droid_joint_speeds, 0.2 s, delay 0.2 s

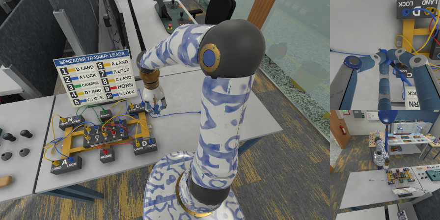R joints 15 18 33 115 -13 58 -32, 415 78 1015, -12 -6 -99, 53 84 -12, 5, tips 0 -7 145, 12 5 146, -11 5 146. Torso joints 571. Base. Camera 11 134 1585, 56 -13 -81, -23 -97 0

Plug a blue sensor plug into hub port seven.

[-0.05, 0.05, 0.34, 0.01, 0.23, -0.42, 0.22, 1.00, 0.000, -0.006, 0.006, -0.005, -0.001, -0.008, 0.000, 0.000, 0.000, -0.001, 0.000, 0.000, 0.00]
